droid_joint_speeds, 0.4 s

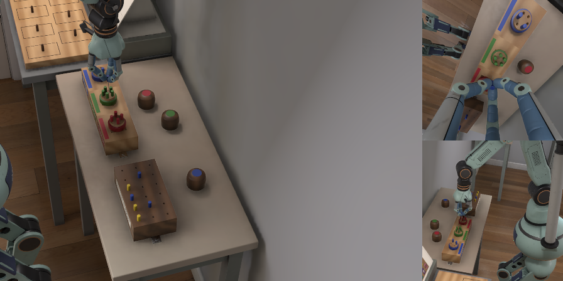R joints -18 11 119 -5 43 23, 368 119 176, 0 -1 -100, 100 -2 0, 4, tips 0 -10 146, 8 5 146, -9 5 146. Torso joints 271. Base. Camera 84 -1274 1427, 28 63 -72, 94 -33 7

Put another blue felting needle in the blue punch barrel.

[-0.52, 0.21, -0.29, -0.09, 0.11, 0.54, 1.00, 0.000, 0.000, 0.000, 0.000, 0.000, 0.000, 0.000, 0.000, 0.000, 0.000, 0.000, 0.000, 0.000]
